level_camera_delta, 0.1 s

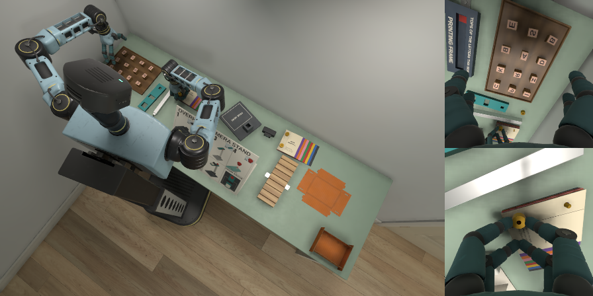R -244 1212 678, 5 100 -6, 77 0 64, 14, tips 19 -15 131, 19 15 130, -19 6 127, -19 -5 127. L -565 1073 866, 0 100 -1, 26 1 97, 112, tips 19 76 125, 19 -76 125, -19 -76 125, -19 76 125. Base. Camera 2009, -2 95 30, 100 2 0

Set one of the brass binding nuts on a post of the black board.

R489500495500578500486t500515494i500473486m500487492r500513492 L500500500500500500500t500500500i500499500m500499500r500500500 B500500500
